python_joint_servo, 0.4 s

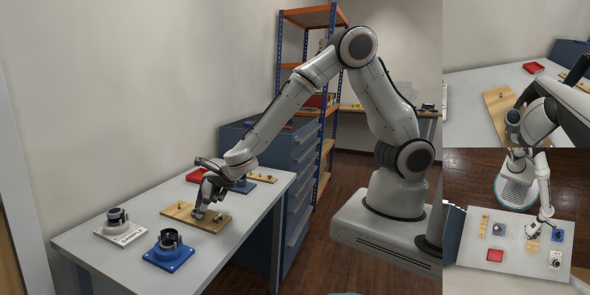R joints -46 28 114 -85 42 146, 580 359 817, 26 32 -91, 77 -64 0, 26, tips 21 32 176, 22 98 178, 9 62 97, -14 57 87, -30 57 78. Torso joints 463. Base. Camera -38 898 1282, 66 -70 -28, -73 -68 -1
arm.servo_j([-0.799, 0.488, 1.989, -1.492, 0.740, 2.540])
arm.gripper.move(0.026)
arm.move_thumb(0.021, 0.032, 0.176)
arm.move_index(0.022, 0.098, 0.178)
arm.move_middle(0.009, 0.062, 0.097)
arm.move_ring(-0.014, 0.057, 0.087)
arm.move_little(-0.030, 0.057, 0.078)
torso.move(0.463)
base.move(0.000, 0.000, 0.000)

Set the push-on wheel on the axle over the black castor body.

arm.servo_j([-0.811, 0.395, 1.976, -1.375, 0.781, 2.363])
arm.gripper.move(0.011)
arm.move_thumb(0.023, 0.053, 0.172)
arm.move_index(0.024, 0.077, 0.173)
arm.move_middle(0.009, 0.062, 0.091)
arm.move_ring(-0.014, 0.059, 0.081)
arm.move_little(-0.030, 0.059, 0.073)
